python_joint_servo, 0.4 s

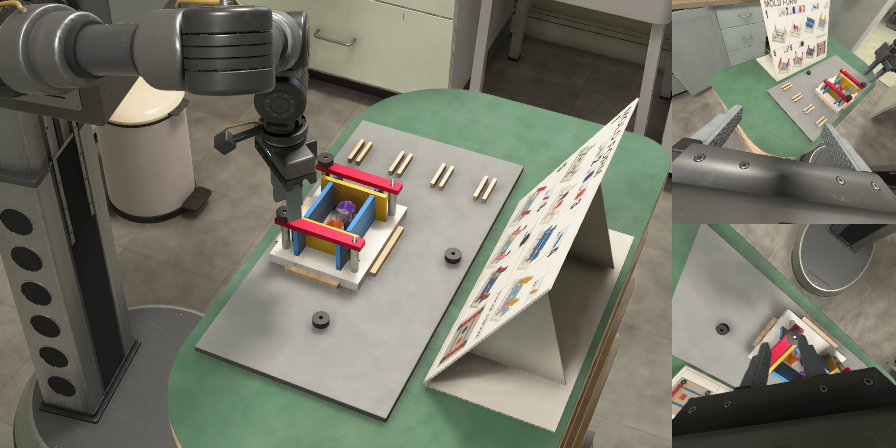R joints 113 19 -122 129 -59 2 152, 402 -155 134, 0 0 -100, -69 73 0, 38. L joints 49 74 -25 111 -67 21 -107, 510 371 295, 43 -68 -59, -85 -53 0, 110. Torso joints 809. Base. Camera 821 -1314 1246, -21 70 -68, 96 28 -1
right.servo_j([1.965, 0.327, -2.121, 2.256, -1.022, 0.041, 2.649])
right.gripper.move(0.038)
left.servo_j([0.862, 1.297, -0.434, 1.934, -1.167, 0.366, -1.875])
left.gripper.move(0.110)
torso.move(0.809)
base.move(0.000, 0.000, 0.000)

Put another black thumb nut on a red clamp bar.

right.servo_j([1.956, 0.426, -2.203, 2.169, -0.997, 0.043, 1.677])
right.gripper.move(0.044)
left.servo_j([0.865, 1.297, -0.434, 1.934, -1.170, 0.367, -1.873])
torso.move(0.808)
